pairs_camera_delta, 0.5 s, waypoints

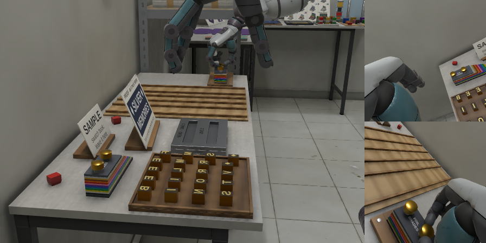R 152 -219 1662, -2 94 33, -91 12 -39, 10, tips 24 35 133, 27 75 135, 9 54 91. L 61 -100 649, 1 94 34, 100 -2 4, 119, tips 22 14 152, 30 -130 154, 6 -130 154. Base. Camera 415, 0 -94 -34

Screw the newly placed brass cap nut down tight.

R: position x=+3 y=-1 z=-1 rotation rx=-0.6 ry=+28.5 rz=+10.0 grip=-10 thumb thumb_x=+1 thumb_y=+9 thumb_z=-3 index index_x=+1 index_y=-8 index_z=-3 middle middle_x=+0 middle_y=-1 middle_z=-8 | L: position x=+1 y=+0 z=+0 rotation rx=+0.0 ry=-0.1 rz=+0.1 | base forward=+0 left=+0 turn_left=+0.0
